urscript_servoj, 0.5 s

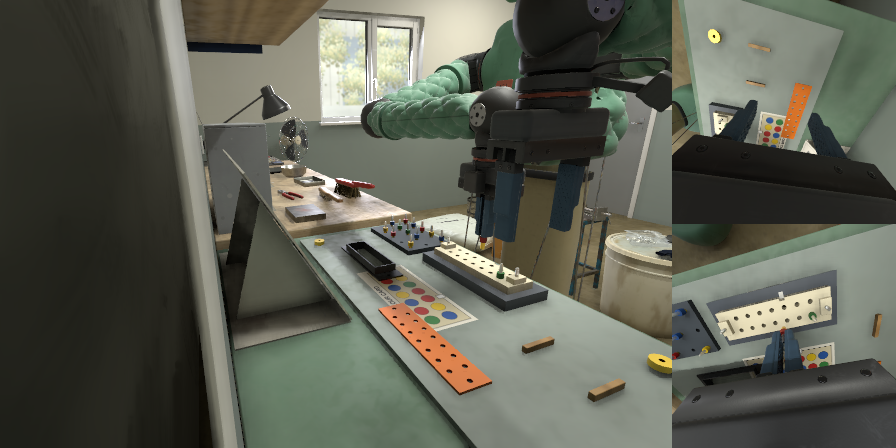R joints 74 -5 -84 74 -108 93 -91, 735 329 980, -1 -1 -100, 20 98 -1, 5. L joints 89 53 -94 73 -90 86 99, 921 514 1072, 0 0 -100, 98 -20 0, 72. Torso joints 783. Base. Camera 1299 707 1193, -50 -81 -30, -84 54 -3
servoj([1.2909, -0.0918, -1.4697, 1.2912, -1.8795, 1.6157, -1.5803]) # right
rq_move(244) # right
servoj([1.5617, 0.9177, -1.6334, 1.2807, -1.5623, 1.4938, 1.7312]) # left
rq_move(89) # left
set_torso([0.783])
set_base([0.000, 0.000, 0.0000])

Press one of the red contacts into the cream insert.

servoj([1.2591, -0.1488, -1.4831, 1.1933, -1.9177, 1.5744, -1.6151]) # right
rq_move(255) # right
servoj([1.5618, 0.9167, -1.6338, 1.2816, -1.5630, 1.4939, 1.7332]) # left
set_base([0.000, 0.000, 0.0001])
